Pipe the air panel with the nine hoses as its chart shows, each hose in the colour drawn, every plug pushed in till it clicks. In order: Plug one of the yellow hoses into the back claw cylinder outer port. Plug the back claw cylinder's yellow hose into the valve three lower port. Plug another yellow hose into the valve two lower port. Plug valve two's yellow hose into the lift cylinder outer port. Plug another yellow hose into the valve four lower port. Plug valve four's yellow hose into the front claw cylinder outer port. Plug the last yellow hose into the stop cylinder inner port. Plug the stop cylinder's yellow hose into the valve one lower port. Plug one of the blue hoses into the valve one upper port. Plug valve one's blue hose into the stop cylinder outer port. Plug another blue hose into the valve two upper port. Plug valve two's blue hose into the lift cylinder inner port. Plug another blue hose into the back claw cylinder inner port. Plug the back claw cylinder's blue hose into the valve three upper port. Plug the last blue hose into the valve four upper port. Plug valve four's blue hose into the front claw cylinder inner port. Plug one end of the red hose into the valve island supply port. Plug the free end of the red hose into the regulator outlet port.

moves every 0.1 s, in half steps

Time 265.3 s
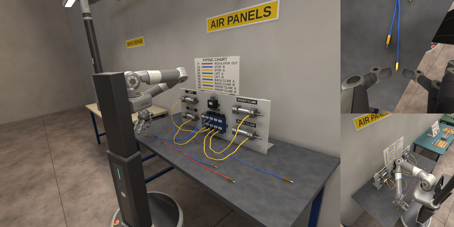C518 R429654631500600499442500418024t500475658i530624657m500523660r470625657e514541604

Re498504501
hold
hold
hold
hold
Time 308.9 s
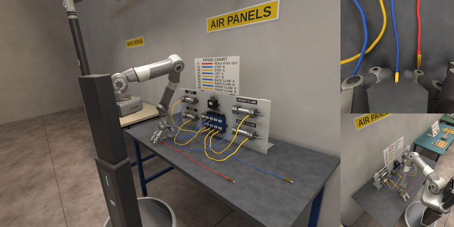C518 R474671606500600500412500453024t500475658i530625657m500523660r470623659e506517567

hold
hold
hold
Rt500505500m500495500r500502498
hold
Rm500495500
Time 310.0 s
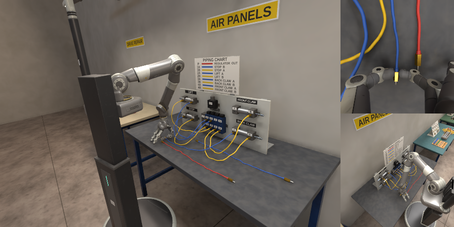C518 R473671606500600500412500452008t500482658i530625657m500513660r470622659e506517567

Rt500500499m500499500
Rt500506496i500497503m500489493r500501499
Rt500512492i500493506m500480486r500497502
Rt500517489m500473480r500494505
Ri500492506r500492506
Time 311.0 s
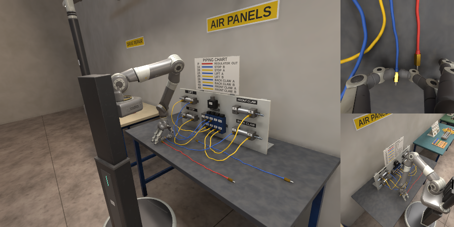C518 R473671606499600500412499452005t500483658i530610668m500512661r470611668e506517567

Ri500492505r500496503
hold
Ri500492505r500497502
hold
hold
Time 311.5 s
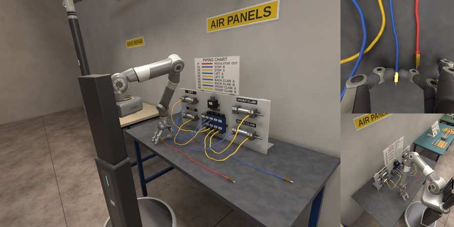C518 R473671606499600499412498453005t500483658i530608670m500512661r470609670e506517567

R505484503e501490489
R505466503
R500448500
R498434501
R498414501e479420477
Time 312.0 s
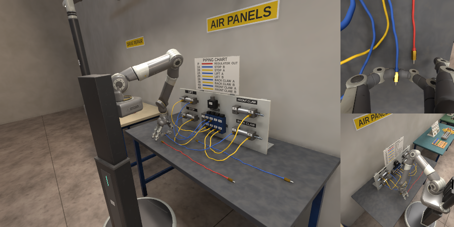C518 R473660606500600500412500452005t500483658i530601674m500512661r470605672e504506565

R499398498e470404467
R503386497e459394460
R507382494500502500500e453396445
R522398477503510503500
R542416459506520507500e461426401
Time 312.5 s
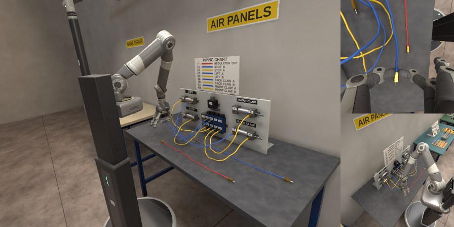C518 R476630604500600502410501455005t500483658i530601674m500512661r470605672e493479550

R562446442509528510500e474454389
R576478432512532511500e494492377
R583498426512536513500
R585506421513538515500
R584508424513540517500
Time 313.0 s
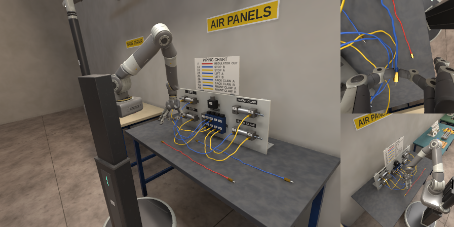C518 R496623585491599513401494485005t500483658i530601674m500512661r470605672e490477516

R590508424514544519500
R600508427512548521500
R610510441511550524500e500580406
R618510462509548524500e514586440
R623508485508546527500
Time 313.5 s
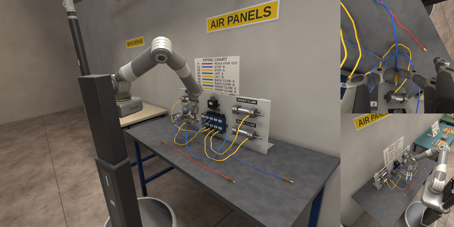C518 R524625568481593531408472528005t500483658i530601674m500512661r470605672e490497488

R623506502508542527500
R618506512507538525500
R613506515504534522500
R605510517502530520500
R596518522503526518500
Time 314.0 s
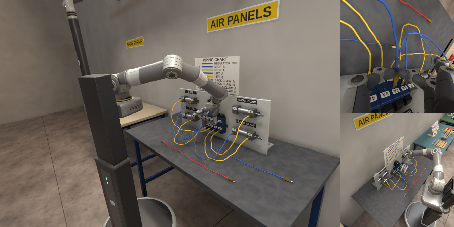C518 R556627571471585545433449554005t500483658i530601674m500512661r470605672e502518497

R569530528501518512500
R534540530500512506500
R508538529499508502500
R497532524500504500500
R498520513
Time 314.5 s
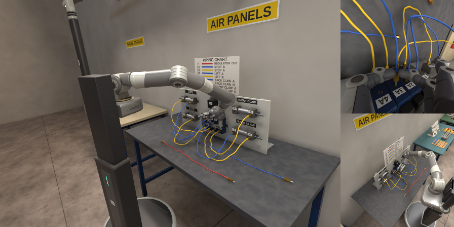C518 R565636578469581549444443560005t500483658i530601674m500512661r470605672e508532508

hold
hold
hold
hold
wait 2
R501500502
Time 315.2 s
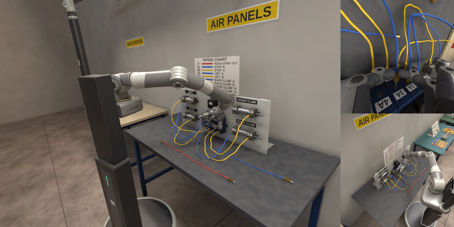C518 R565637579470582549444443560005t500483658i530601674m500512661r470605672e508532508

R504498505
R506498507
R507500508
R506500507
R507498504
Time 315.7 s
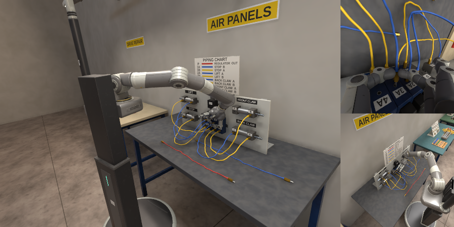C518 R567637581470582549444443560005t500483658i530601674m500512661r470605672e509533510

R506496505
R504496505
R504492507
R506490507
R509490508
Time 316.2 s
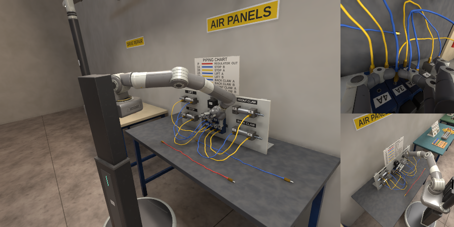C518 R568636581470582549444443560005t500483659i530601674m500511661r470605672e509533511

R510492512
R510492514
R509492510
hold
hold
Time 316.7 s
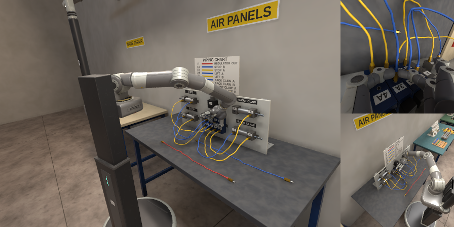C518 R569636582470582549445443561005t500483659i530601674m500511661r470605672e510534513

hold
R501494504t500513492m500480486
R501496502t500504498m500493497r500501500
R500498500t500499500m500501500
R498500499t500497500m500502500
R490504493503506497500t500496500m500504500r500500501
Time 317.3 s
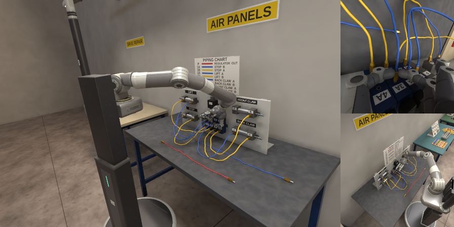C518 R569636582470582549444443560007t500481659i530601674m500512661r470605672e510533513

R480508489505512494500t500495500i500502499m500506500
R477508486506516492500t500497499i500512492m500506499r500510493e477484434
R478506488506514492500t500501499i500514491m500503499r500513490e476488438
R488502493503508495500i500513491r500510493e485496463
Ri500513490e494500487
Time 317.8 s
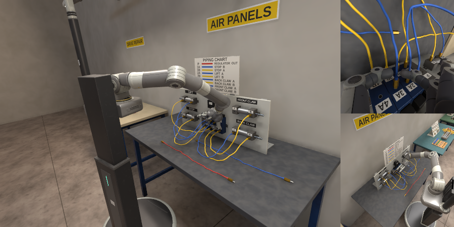C518 R564637580481581555448444564016t500479658i530614666m500518660r470613667e505530499

R500500500i500510492r500511491
Ri500507494
hold
Ri500501499r500503497
Rt500504500m500496500
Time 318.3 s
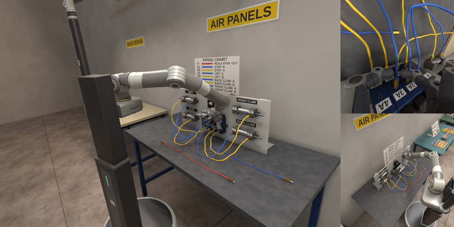C518 R564637579481581555448444564015t500480658i530622659m500518660r470624658e504530498

Rt500505500m500495500
Rt500505500m500495500
Rt500504500m500495500
Rt500504500m500495500
Rt500504500m500495500
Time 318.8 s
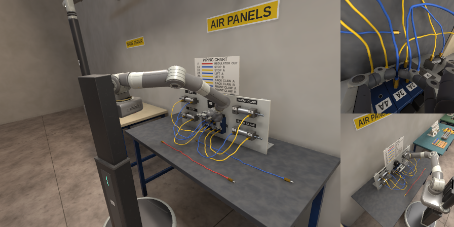C518 R564637579481581555448444564002t500486659i530623659m500511661r470621660e504530498

Rt500505499m500494499
Rt500505499m500494499
R501500502t500504497m500494496r500503497
R504500505t500510493i500499501m500483489r500499500
R508500506t500516488i500495504m500474481r500496503
R510498507t500518488i500491507m500472480r500494505
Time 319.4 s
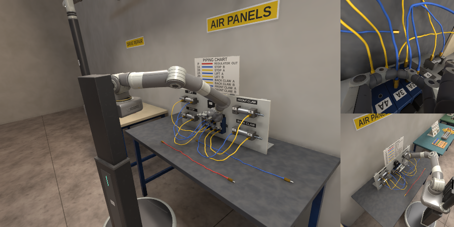C518 R565638580480581555448444564000t500488658i530619662m500507659r470615665e505531499

R511498509i500491507r500495504
R512498511i500492506m500475482r500496503
R512496513i500492505r500496503
R515496515i500493505
R517496514i500494504
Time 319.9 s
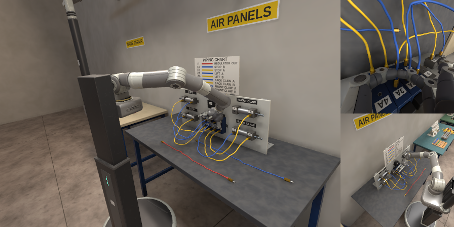C518 R566637581481581555448444564000t500489657i530608670m500507659r470609669e505531501

R517496516i500495503r500498501
R514498513i500499500
Ri500499500
Ri500498501r500497502
Ri500495502r500496502
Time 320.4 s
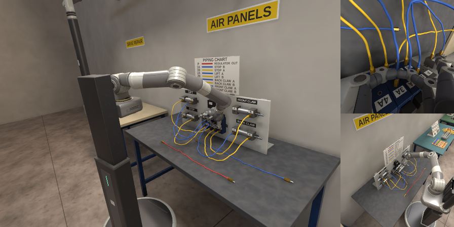C518 R566637581481581555448444564000t500489657i530603673m500507659r470606671e506532502

hold
Rt500516489m500475482r500499500
R509498510t500510493i500506497m500484488r500506496
R506498505t500497498i500516491m500501497r500515490
R502498501t500488501i500516490m500514501r500516489
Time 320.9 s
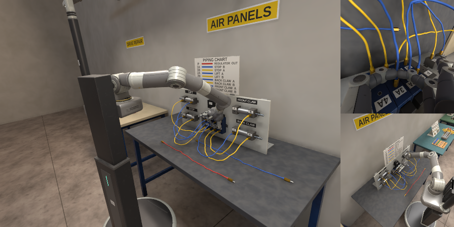C518 R566637581481581555448444564000t500487657i530610669m500509659r470613666e506531501

R499496498500500500500t500486502i500515489m500516501r500514489
R500488494t500487501i500511491m500515501r500509492
R502480485t500494500i500509492m500506501
R504470478t500498500
R502464470t500501500m500499500
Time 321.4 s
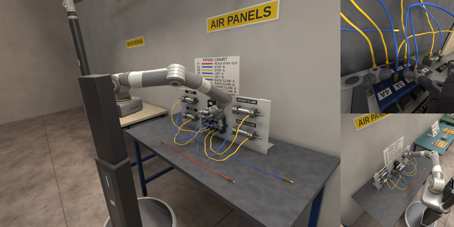C518 R567632577481581555448444564026t500474658i530624657m500524660r470625657e504528499

R490462459m500499500
R473462450m500499500
R453464439
R440468430
R439472432
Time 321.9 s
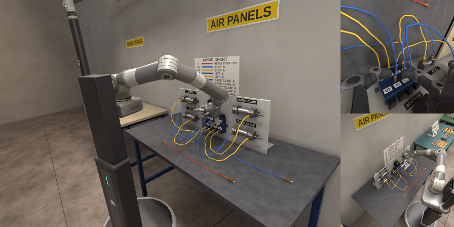C518 R556622561482581555448444565024t500475658i530625657m500523660r470625656e495516485

R446478443
R470488467
R491498490
hold
hold
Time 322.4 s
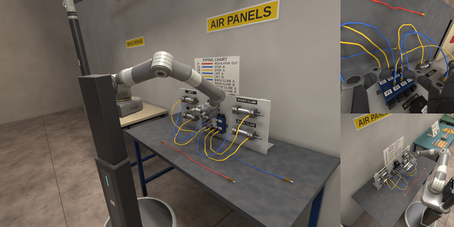C518 R550620555481581556448444564024t500475658i530625657m500523660r470625656e489511479

hold
hold
hold
B500500496
B500500490
